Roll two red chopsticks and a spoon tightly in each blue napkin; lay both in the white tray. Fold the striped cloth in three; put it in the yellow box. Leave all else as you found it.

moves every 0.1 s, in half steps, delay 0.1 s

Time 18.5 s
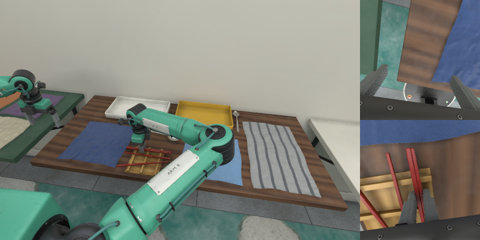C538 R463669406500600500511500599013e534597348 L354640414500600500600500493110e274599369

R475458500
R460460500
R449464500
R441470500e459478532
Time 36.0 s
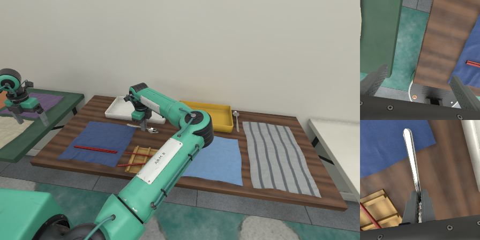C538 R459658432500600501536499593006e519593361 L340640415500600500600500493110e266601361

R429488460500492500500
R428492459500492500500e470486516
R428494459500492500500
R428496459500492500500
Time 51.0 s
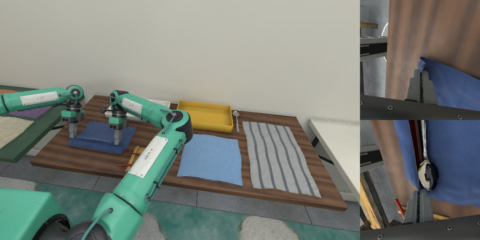C538 R433662408492584447512554583002e504602371 L376662418493584446512554583002e307606387

L500502503497500500500
hold
R499498496
hold
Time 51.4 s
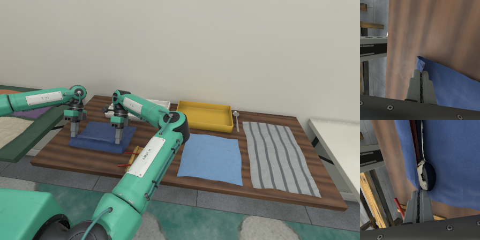C538 R433662409491582444511557581002e501604373 L376663419492582443512557581002e311607388

R500500500
hold
L500498500
hold
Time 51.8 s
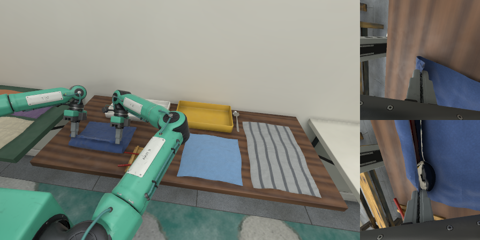C538 R433662410491582444511557581002e501604373 L376663419492582443512557581002e311607388

hold
hold
hold
hold
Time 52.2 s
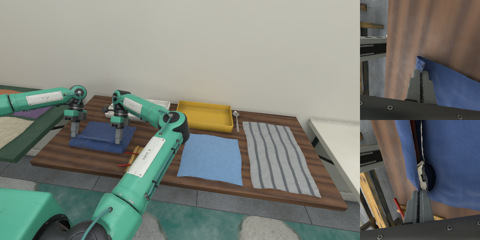C538 R433662410491582444511557581002e501604373 L376663419492582443512557581002e311607388

R501500507500504503500 L500502506499498496500
R503502517500506508500 L501504516499494490500e508500503
R504504521501508510500e500510500 L503506520499492490500e507498501
R504504521503508511500e501510501 L503506520499492490500e506506500
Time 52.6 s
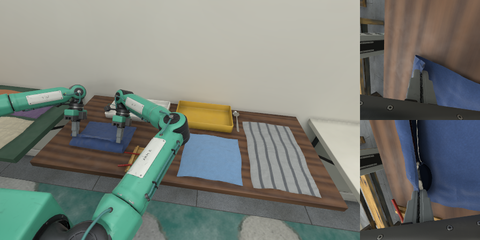C538 R434663412486582444512558581002e501606373 L376664422498582442512557581002e312607388

R503502520503508511500e503512500 L503508517499492487500e506510503
R503504520501508510500 L503508517500492489500
R503506520503508511500 L501506518499492490500
R503506520503508511500 L501506518499492490500
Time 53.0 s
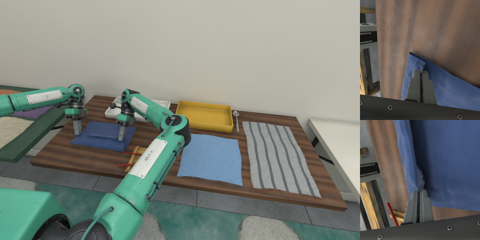C538 R434664417476581446512557581002e503607372 L377666426508581442512557581002e312608388

R503504517501506510500 L503508517499494490500
R503504514501504507500 L501506513499496493500
R501502507 L500504506500496497500
L500500500501498499500
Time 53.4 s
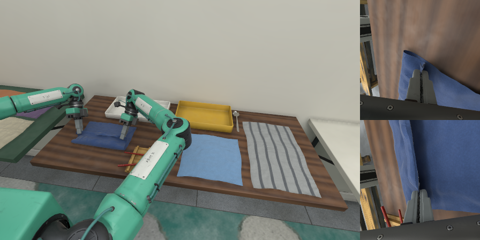C538 R435666422468580449512557581002e504610372 L377668430516579441512558581002e312611389

R500498497500500500500
hold
R501498499
hold
R501502499
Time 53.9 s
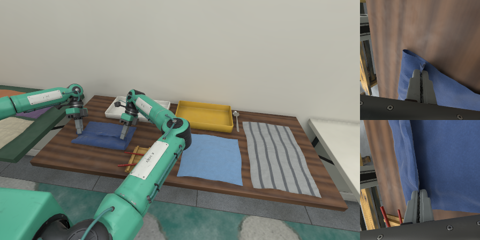C538 R435666422468580449512557581002e504611372 L377668430516580442512557581002e312612389

R500508500 L499500499
R500510500500500500514 L499500499500500500514
R500504500
L500498497
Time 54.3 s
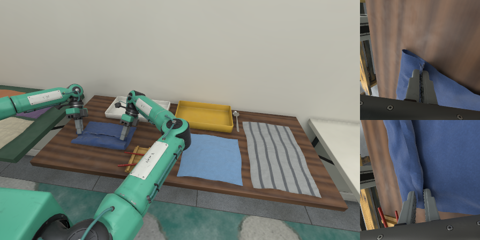C538 R435667422468580448512557581016e503612372 L377668430516580442512557581014e312612389

hold
hold
hold
R501496504 L501496504
R503490514 L503490514
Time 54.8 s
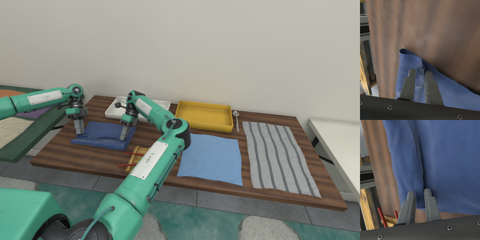C538 R435667422468580448512557581016e503612372 L377668430516580442512557581016e312612389

R503482523503502500504 L504482521501500499504
R503476525507502501500 L504474524506498497500
R500472520513502501535 L504472518511498494535
R494474508520502503500 L506474508518498493500
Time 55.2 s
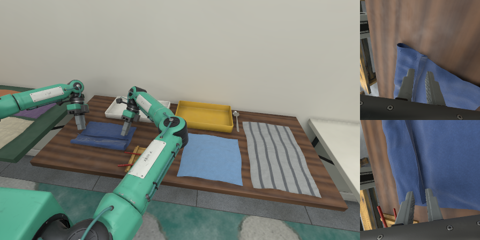C538 R436664428467581452512554583030e501610373 L378664436518581444512555583030e316611389

R487476501524502501500 L507476499523498492500
R479476493524502501500 L513476487525498492500
R470478487525502503500 L516478479524498490500
R466486480527502501500e523480486 L517482472523498492500
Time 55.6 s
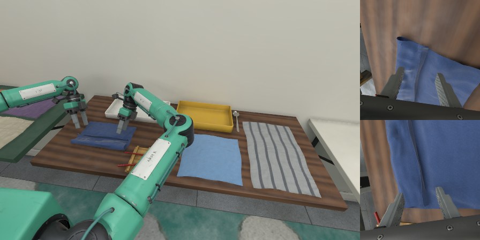C538 R432658428465588467513539591056e505606371 L380659435524588459514539591055e308606387

R466490474525502500500e520476486 L517488466523498492500
R466494472524500501500 L516492465524500490500
R469498474525500503500 L514496466524500490500
R472502474525502503500 L516500467523498492500
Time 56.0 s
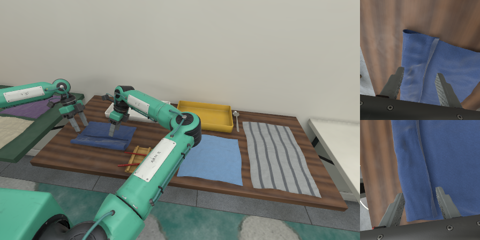C538 R424657423465592485513520597056e511601367 L384657428530592476515520597055e297603383

R476504476524502501500 L514502472523498492500e470490484
R480504480524502501500 L513504476523498492500e469494483
R487502487520502503500 L507504484518498493500
R494500494510500501500 L503502492
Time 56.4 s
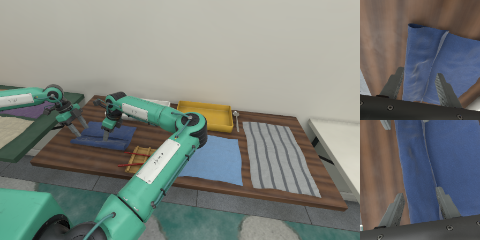C538 R419658418463593503514502599056e516598364 L387658423536593493514502599055e289601379

R500500497
hold
L501498499
hold
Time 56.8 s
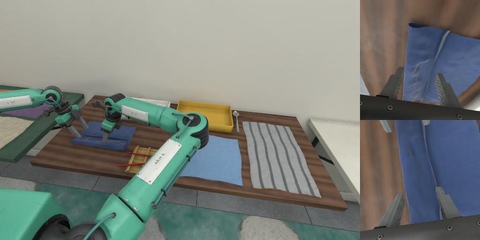C538 R419658418463593506514500599056e517598363 L388658422537593495514500599055e287602378

hold
L501496496
hold
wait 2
R496508496501500499507 L503508494501500499503
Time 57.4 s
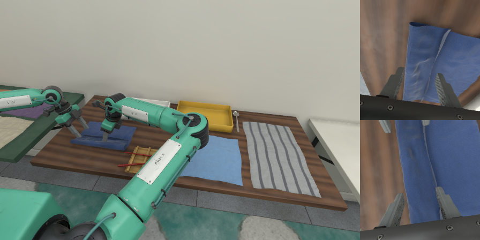C538 R419658418463593506514500599056e517598363 L388658422537593495514500599055e287602378

R490516493 L504518490503500500500
R489524491504500499500 L504526490504500501500
R492530492504500499500 L507530490
R493532493504500499500 L506532492503500500500
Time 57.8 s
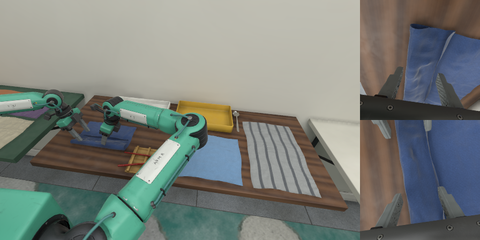C538 R417663417464593507514498599063e516599364 L389663421537593497514498599058e287603378

R496530496 L503534494504500501500
R497528497503500497500 L501530496504500501500
R500522497 L501522496503500500500
R500512497503500500500 L500510497
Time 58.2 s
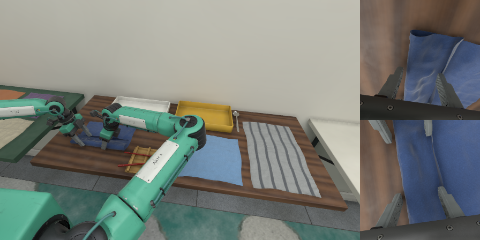C538 R416670416465593509514495599063e515602365 L390670420536593499514496599058e288606379

hold
hold
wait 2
R500498497500500500495 L500500497503500500495
hold
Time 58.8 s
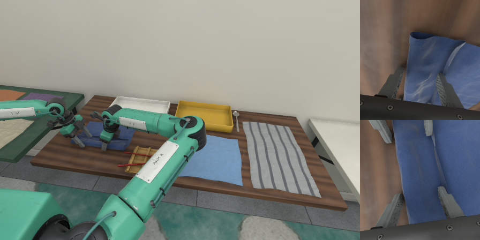C538 R416671416465593510514495599063e515603365 L389671420536593499514495599058e287607379

R501498496500500500495 L500498494500500500495
R501498496
R499498496500500500495 L500498497500500500495
R499498496 L500498497
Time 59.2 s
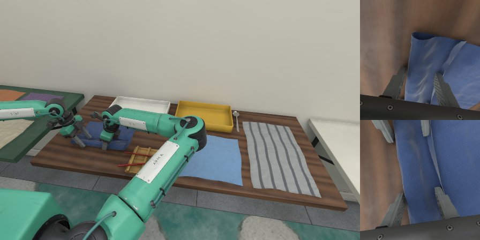C538 R416671416465593510514495599052e515603365 L389671419536593500514495599050e287607378

R500498494500500500495 L500498494500500500495
hold
R500498497500500500495 L500498497500500500495
hold
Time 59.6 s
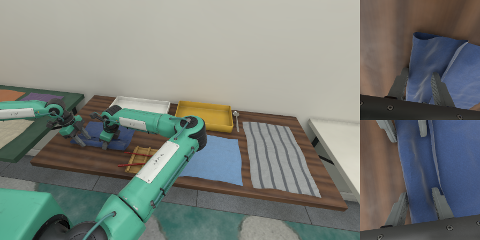C538 R416671415465593510514495599042e515603365 L389671419536593500514495599040e287607378

R500498497500500500495 L500498497500500500495
hold
R501498499500500500497
hold
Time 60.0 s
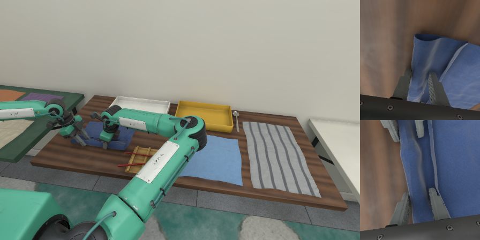C538 R416671415465593510514495599032e515603365 L389671419536593500514495599030e287607378

hold
hold
R499498499501500499495 L500498500500500500495
hold
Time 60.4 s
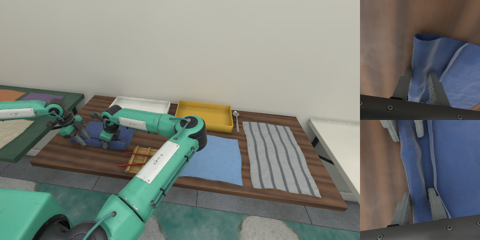C538 R416671415465593510514495599029e515603365 L389671419536593500514495599030e287607378

L500500497500500500497
hold
hold
hold
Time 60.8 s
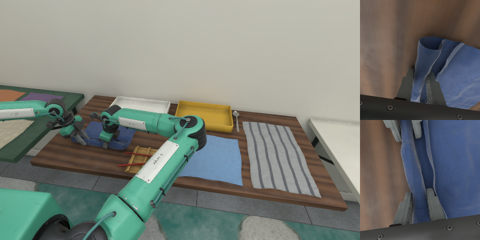C538 R416671415466593510514494599024e515602365 L389671419536593500514495599022e287607378

R501498499500500500495 L499498499500500500496
hold
hold
R500500497500500500497 L501498499
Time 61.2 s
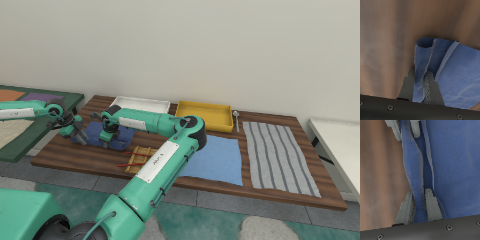C538 R416671415466593510514495599019e515602365 L389671419536593499514495599018e287607378

hold
hold
R500498497500500500495 L500498497500500500495
hold
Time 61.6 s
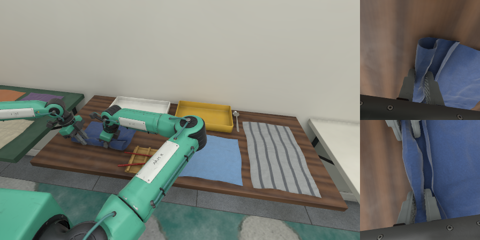C538 R416671415466593510514495599012e515602365 L389671419536593499514495599018e287607378

R500498500500500500497
L500498500500500500497
hold
R500498497 L500498497
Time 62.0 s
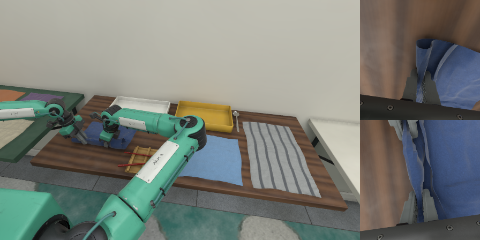C538 R416671415466593510514495599011e515602365 L389671419536593499514495599010e287607378

R500498497501500501497 L500498497501500501497
hold
R501498499500500500500
hold
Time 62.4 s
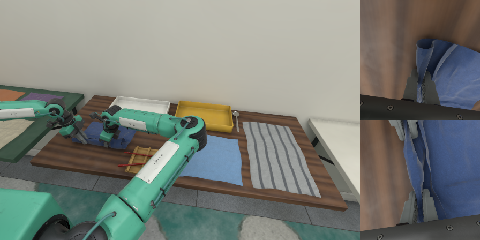C538 R416671415465593510514495599011e515603365 L389671419536593500514495599009e287607378

hold
hold
R500498494486500503500e490504507 L500496494487500501500
R499496493472500503500 L499496493472500503500
R499494493467500504500 L499496493466502506500
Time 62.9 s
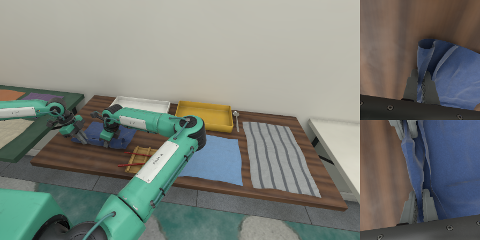C538 R416670415464593503514502599010e515603365 L389671418535593493514502599009e288607379

R499494490467500504500 L500494492466502506500e534504517
R499494490467500504500 L501492490467500504500
R499490490467500507500 L499490490467500504500
R499492490467500507497 L499492490467502504500
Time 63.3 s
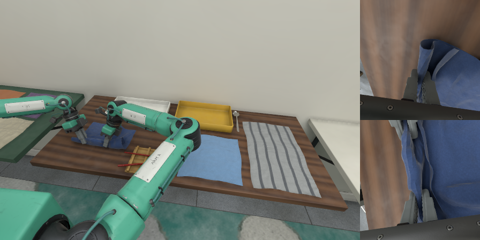C538 R416669413461590479514528595009e511607368 L389670417532590469513528595009e294608382

R499492493467500504505 L500492492469502506500
R499492493467500504500 L500492492469500506500
R499492490467500504500 L500492492467500504500
R500492492467500504500 L497494492466500506500
